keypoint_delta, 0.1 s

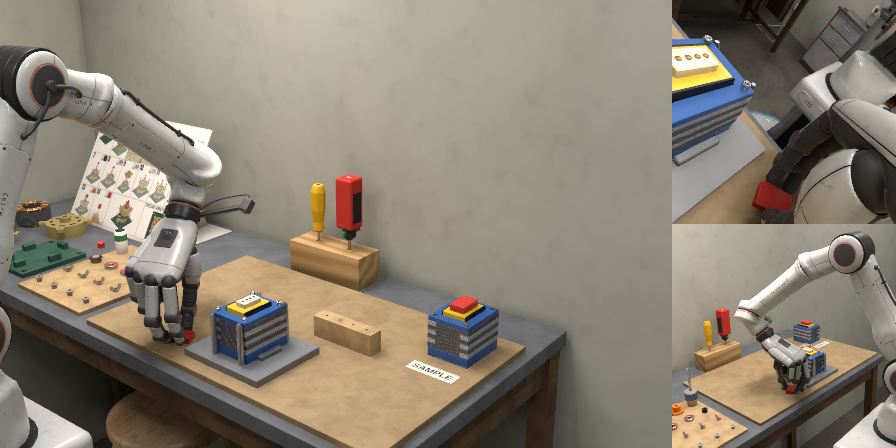R -294 662 1341, 0 100 -2, -34 -1 -94, 25, tips 21 39 177, 34 84 179, 9 87 178, -14 58 88, -30 56 80. Base. Camera 1496, -1 33 94, 100 2 0

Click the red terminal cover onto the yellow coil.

R500502500494499484504499512t501509498i499496499m500497499r500501496l500501497
